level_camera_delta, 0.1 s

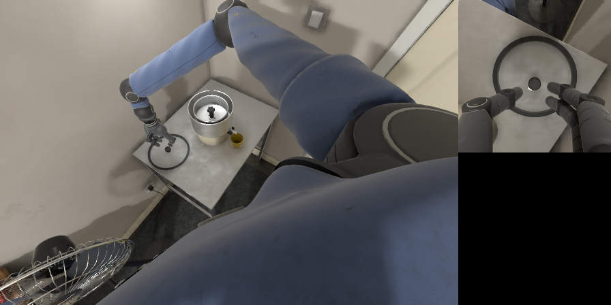R -355 838 522, 1 100 0, -98 1 21, 44, tips 0 -34 176, 15 33 178, -15 33 178. Base. Camera 935, 0 88 48, 100 0 0

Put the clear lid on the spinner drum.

R501512498500500500499t500499500i500500500m500500500
